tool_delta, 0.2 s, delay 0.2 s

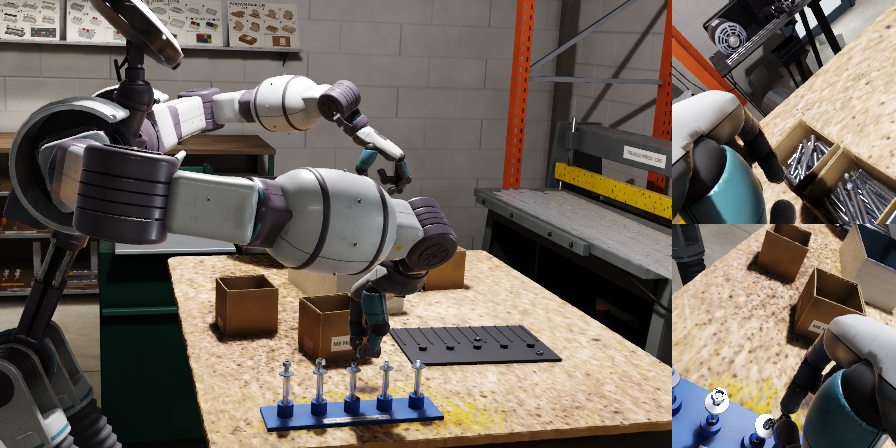R 62 512 1355, -13 99 -10, -23 7 97, 0, tips 24 42 134, 27 70 135, 9 55 79. L 130 393 2149, 0 100 0, -100 0 0, 8, tips 24 -38 133, 26 -79 136, 9 -54 93. Base. Camera 615, 1 21 98, 100 -4 0

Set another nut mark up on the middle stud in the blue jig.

R508500504500499500500t501504498i500496498m500500500 L500500499500500500499t500500500i500500500m500500500 B500500500
